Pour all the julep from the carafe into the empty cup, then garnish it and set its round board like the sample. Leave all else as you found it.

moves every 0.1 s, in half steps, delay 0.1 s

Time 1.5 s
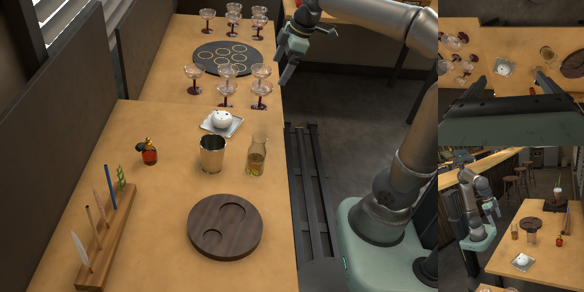C542 R554640480474596506500506400110e632591411

hold
B500505500
B500518500
B500533500
B500546500
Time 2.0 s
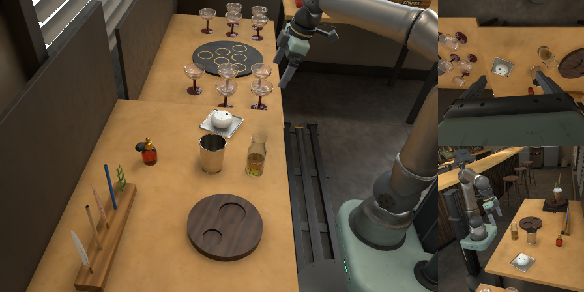C542 R553640473474596506500506400110e631591404

B500551500
B500549500
B500539500
B500524500
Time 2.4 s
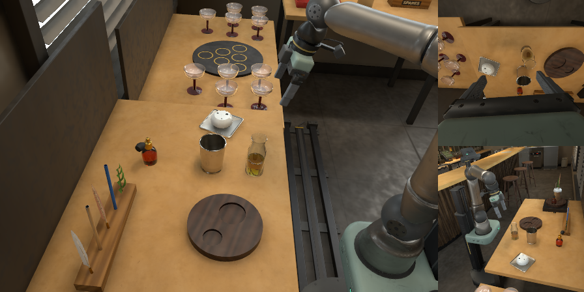C542 R552640451474596506500506400110e630591384

hold
hold
B500500500
hold
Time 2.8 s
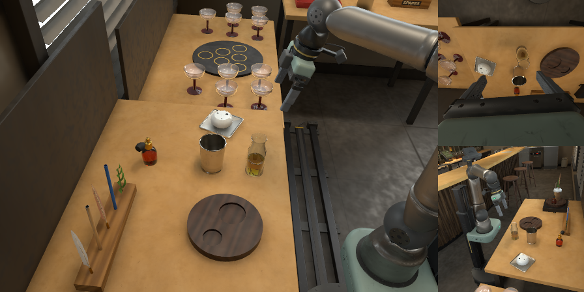C542 R552640450474596506500506400110e629591381

R499500498500498500500
R500504500500494500500
R501506497500490500500
R500508496500488500500
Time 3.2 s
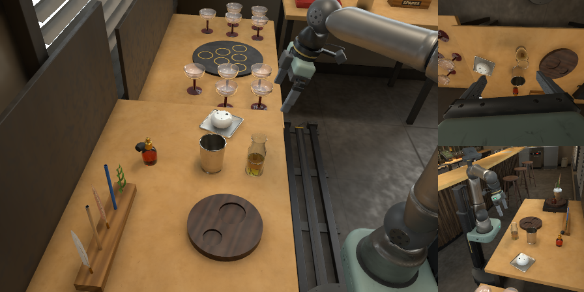C542 R552640449474596505504506400110e629591381

R498510497501484502500
R497512495501480502500
R499514494499476503500
R499516494499474503500
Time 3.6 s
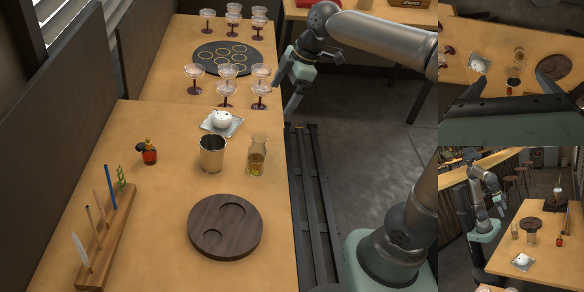C542 R551643448472596501519507402110e629591381

R499518494501470502500
R498520492502468503500
R498520492501466506500
R499520489502462508500
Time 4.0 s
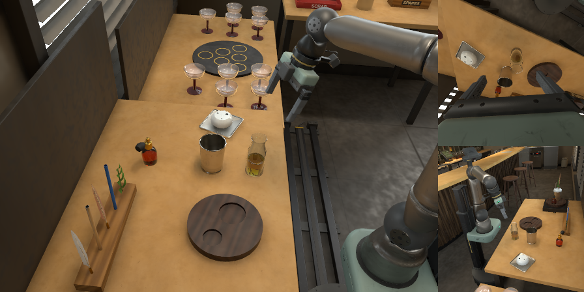C542 R551647446470595495542508409110e629591382

R499522489502460508500e492500498
R499522489503460510500
R498524492504458511500
R497524490505456513500
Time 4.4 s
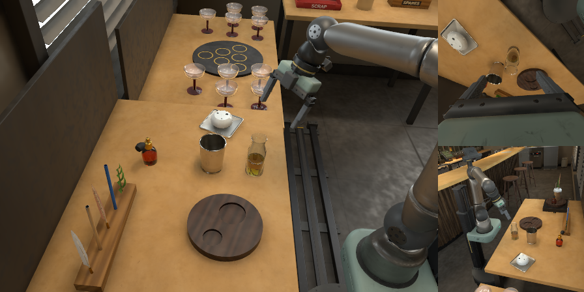C542 R550652444465593487567515427110e628591382

R499524489506454515500
R499524489507454517500
R497524490508454518500
R497524490510452522500
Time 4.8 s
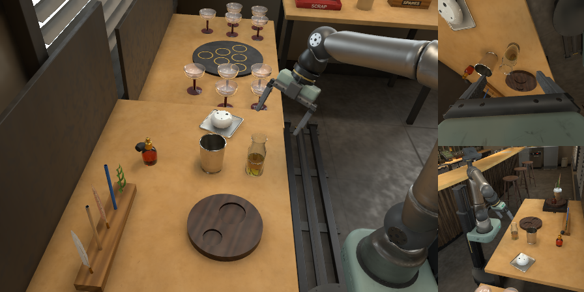C542 R550658442460589479585528455110e628591383

R500522491511452524500
R500522491514454524500e493500499
R498520492515454526500
R499520494518454529500
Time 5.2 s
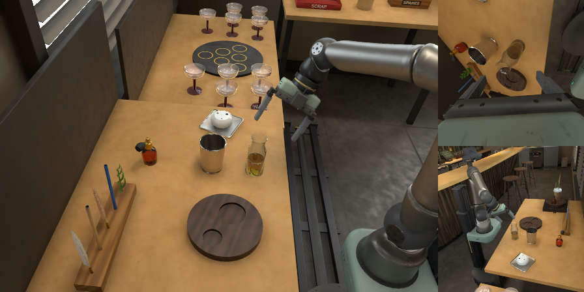C542 R549662440452583472588547490110e627591384

R499520494519456530500
R499520494521460530500
R498520497522460531500
R498518497524462530500
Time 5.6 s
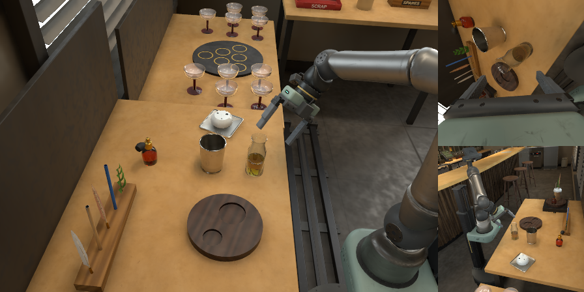C542 R549667439443576468572565525110e626591385

R501516497526464531500
R501514497528466530500
R501516502528468530500
R501514502528470530500
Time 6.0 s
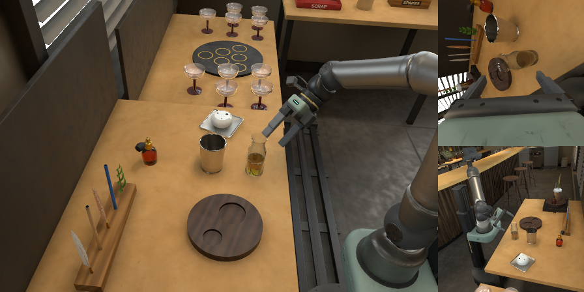C542 R549670438435568467546570554110e626591387

R501514502530474529500
R503514501532476528500
R502512503532476525500
R503510505532478525500
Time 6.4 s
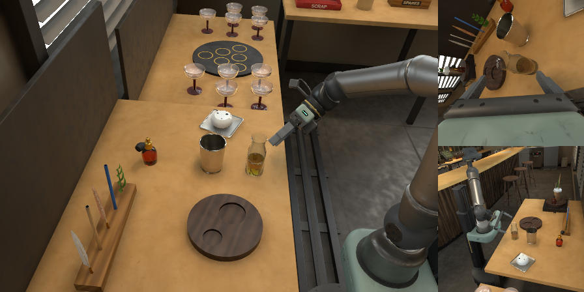C542 R549673439428561468519562577110e626591388

R503512505531482524500
R505512504531484522500
R505510504530484520500
R503508505529486518500
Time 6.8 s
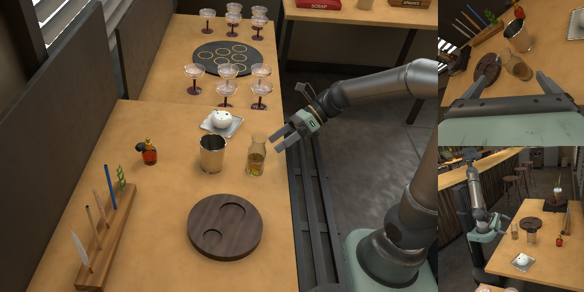C542 R550676440421555472499543590110e626591389

R503510505528488517500
R506508506527490515500
R506508506526492513500
R505506504523492512500
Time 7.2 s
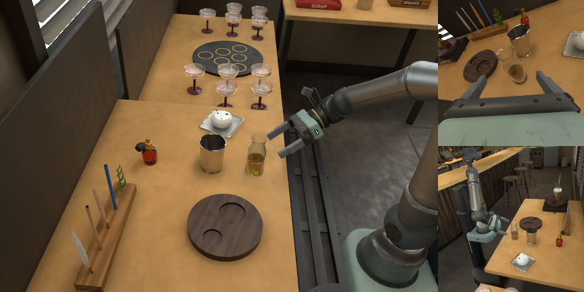C542 R551677441417551477487523596110e626591389

R502506503522494511500
R504506503518494508500
R504504503516496507500
R503504505513496507500
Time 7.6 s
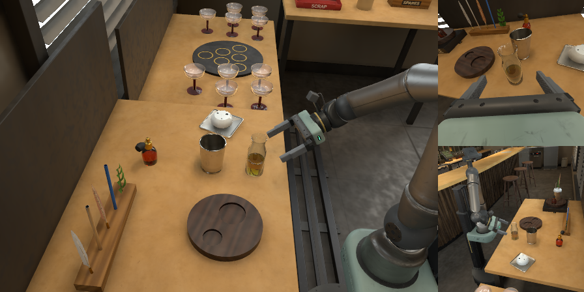C542 R552679442415548480482508598110e626591390

R504504503512496505500
R503504501509498504500
R501502502505500502500
R499500503503500501500
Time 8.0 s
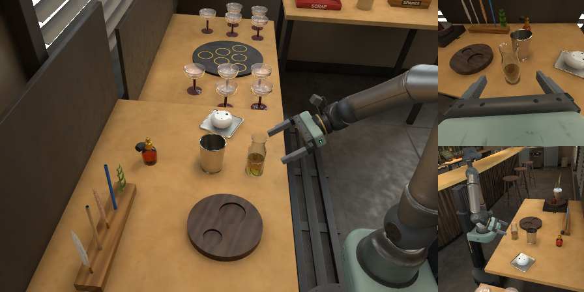C542 R552679442414547482480501598110e626591390

hold
hold
R489506497500500500491
R476514495500500500479
R464522493
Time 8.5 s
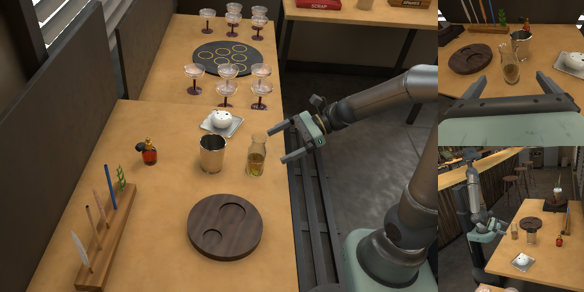C542 R551680442413547482479500598089e625591392

R454524491500500500492
R450526489
R453526490500500500497
R464520493
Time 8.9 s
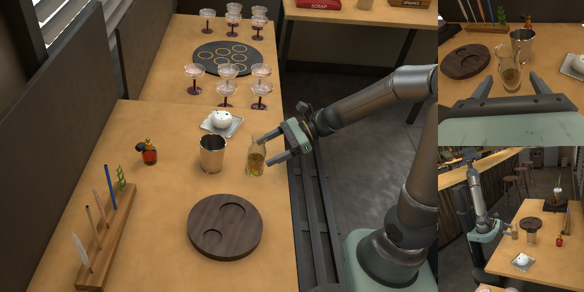C542 R541686440414547482479500598078e621592397

R476514495
R489506497
hold
R500500500
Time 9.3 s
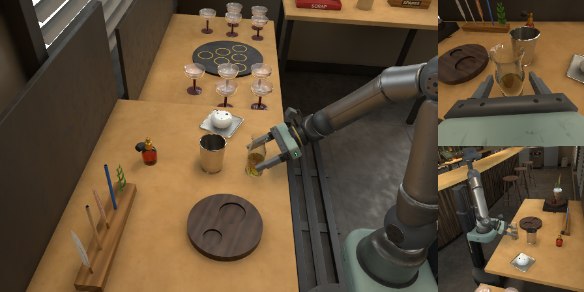C542 R536688439414547482479500598078e619593399

R500500500500500500460
R500500500500500500460
R500500500500500500460
R500500500500500500490
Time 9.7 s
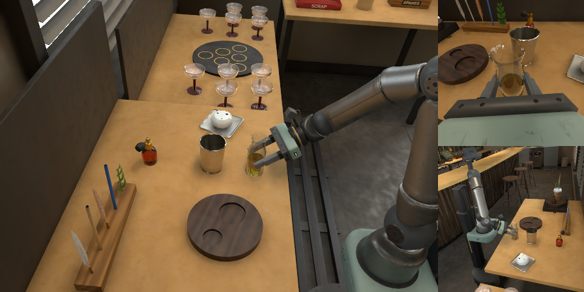C542 R536688439414547482479500598053e619593399

R500500500500500500490
R500500500500500500490
hold
hold
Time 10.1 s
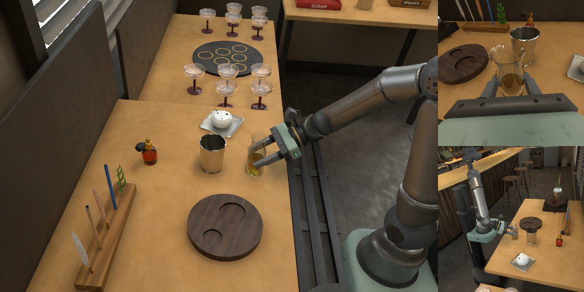C542 R536688439414547482479500598054e619593399

hold
hold
R500482500
R497462495497502499500
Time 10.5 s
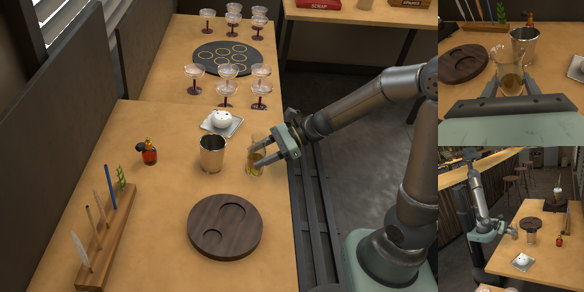C542 R536687439414547482479500598054e620593398

R490448474493510499500
R476444454487518501500
R464446447481524504500
R449452453479526503500
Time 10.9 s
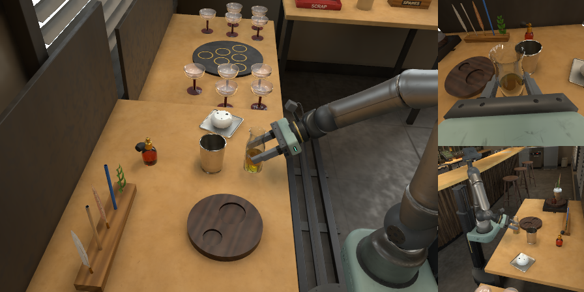C542 R531675431411545488492509599054e626591384

R436456463478528501500
R428456474476528502500
R424470483477528504500
R419486490479528503500
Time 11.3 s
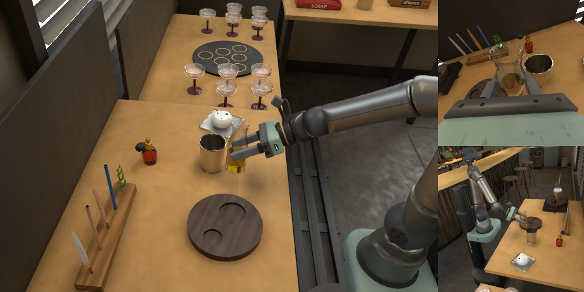C542 R516667425410543500512527596054e628591379

R417502496479528503500
R424514499480524502500
R443516500484518500500
R463512500489512501500
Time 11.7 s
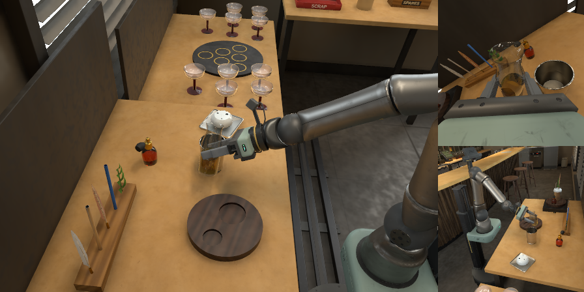C542 R500669424410543510529540587054e620591387

R481504499496506500500
R494502501
hold
hold
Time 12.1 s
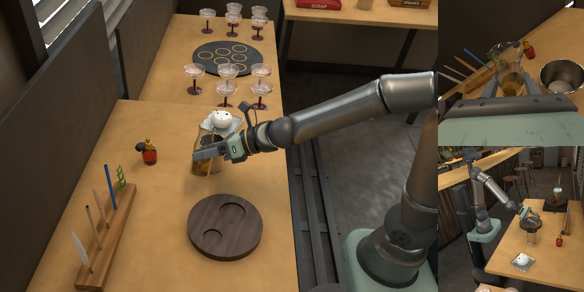C542 R497670423410543511531542585054e618592388

R500502500495500503500
R500504500487500505500
R499506498478500510500
R499510498472500511500
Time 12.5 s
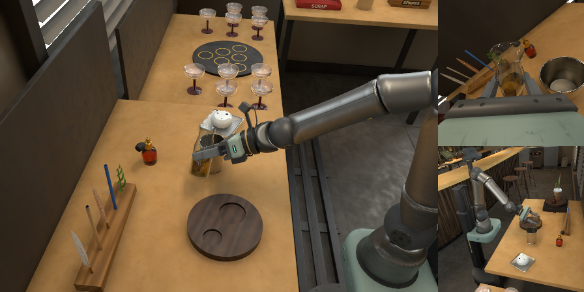C542 R497671423409540507529551581054e616592390

R498512497467500511500
R498512497466500512500
R499508498467500514500
R501508502467500514500
